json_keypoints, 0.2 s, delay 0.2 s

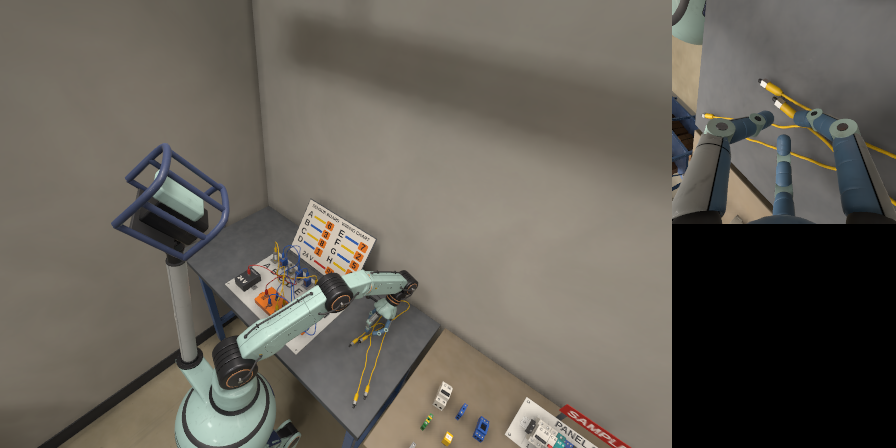R 467 -190 52, -57 12 -82, 80 -17 -58, 27, tips 0 -22 146, 19 11 146, -19 11 147. Base. Camera -209 -497 1191, 60 48 -64, 67 -74 7
{"arm": {"points": [535.3, -204.8, 149.7, 448.6, -186.5, 65.4, 486.3, -194.4, 38.1], "thumb": [0.0, -21.8, 146.3], "index": [18.7, 10.5, 146.4], "middle": [-18.7, 10.6, 147.0]}, "base": [0.0, 0.0, 0.000]}

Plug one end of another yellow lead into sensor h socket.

{"arm": {"points": [530.3, -202.9, 145.2, 443.9, -184.7, 60.6, 481.5, -192.6, 33.6], "thumb": [0.0, -21.7, 146.2], "index": [19.0, 11.2, 146.3], "middle": [-18.6, 10.5, 147.1]}}
